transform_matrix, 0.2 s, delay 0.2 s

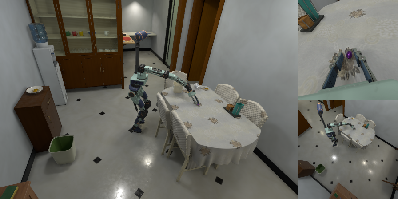R 888 -136 799, 62 -48 -62, -61 -79 0, 41. Base. Camera 545 -2100 2031, -15 82 -55, 98 21 6
matrix: 0.487 -0.614 0.621 0.888 -0.382 -0.789 -0.481 -0.136 0.786 -0.003 -0.619 0.799; gripper: 0.041
base: 0.000 0.000 0.000

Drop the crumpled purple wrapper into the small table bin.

matrix: 0.484 -0.613 0.625 0.888 -0.378 -0.790 -0.482 -0.136 0.789 -0.003 -0.615 0.790
